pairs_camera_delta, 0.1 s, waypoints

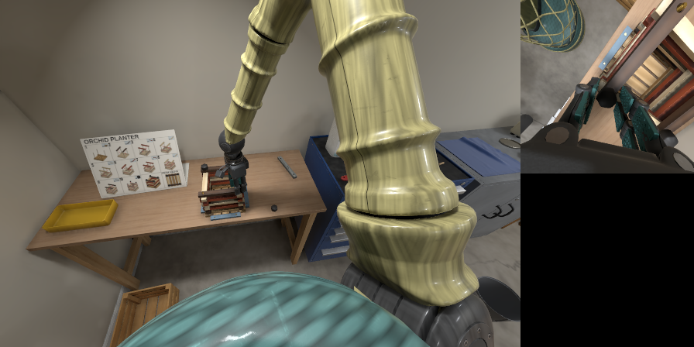R -93 52 787, 1 69 72, -49 -63 60, 37. Base. Head -27 46. Camera 781, 0 -69 -72

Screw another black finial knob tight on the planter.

position x=+1 y=+1 z=+1 rotation rx=-0.3 ry=-11.1 rz=-11.3 grip=+2 | base forward=+0 left=+0 turn_left=+0.0
